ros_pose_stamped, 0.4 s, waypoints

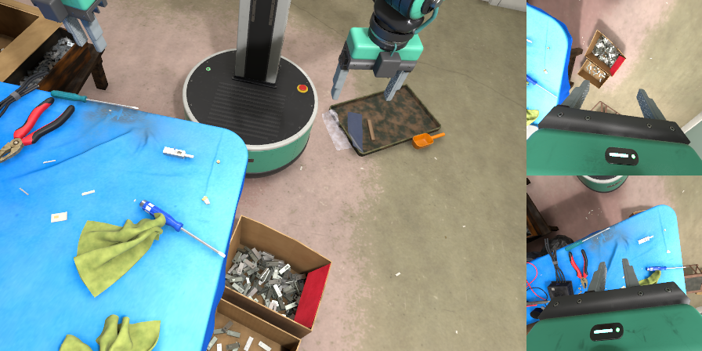R 665 -222 999, -10 12 -99, 21 97 9, 30. L 642 271 989, -1 0 -100, -25 97 0, 90. Camera 1187 131 1489, -55 -1 -84, -17 98 11
right_pose: {position: {x: 0.6647, y: -0.2224, z: 0.9994}, orientation: {x: -0.103, y: -0.992, z: -0.052, w: 0.056}}
right_gripper: {position: 0.0300}
left_pose: {position: {x: 0.6420, y: 0.2715, z: 0.9894}, orientation: {x: 0.126, y: -0.992, z: -0.001, w: 0.003}}
left_gripper: {position: 0.0900}

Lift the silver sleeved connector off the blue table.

right_pose: {position: {x: 0.6725, y: -0.2455, z: 0.9545}, orientation: {x: -0.275, y: -0.941, z: -0.141, w: 0.141}}
left_pose: {position: {x: 0.6587, y: 0.1486, z: 0.9253}, orientation: {x: 0.338, y: -0.941, z: 0.001, w: 0.000}}
